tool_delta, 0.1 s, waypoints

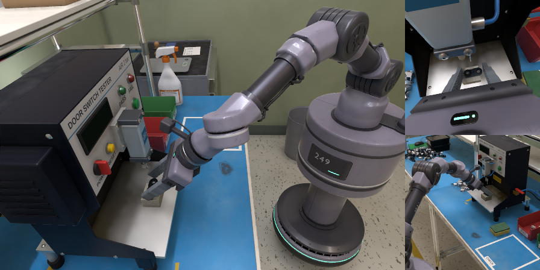R -151 455 400, -69 71 12, 8 -9 99, 55. Camera 584, -3 61 79, 100 5 0

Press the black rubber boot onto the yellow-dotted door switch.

R501500499500501501508
